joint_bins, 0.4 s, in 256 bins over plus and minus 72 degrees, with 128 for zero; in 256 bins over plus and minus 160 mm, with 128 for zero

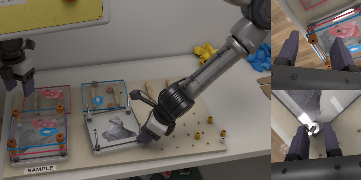R joints -44 59 -58 114 -58 -28 66, -46 -250 856, 31 40 -87, 79 -61 0, 28. L joints 15 30 -80 133 21 -104 42, 164 75 966, 0 -1 -100, -70 -71 1, 56. Torso joints 633. Base. Camera -801 46 1628, 76 -26 -60, -33 -94 0

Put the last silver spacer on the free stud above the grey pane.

125 134 129 131 127 126 132 84 128 128 128 128 128 128 128 152 128 128 128 128
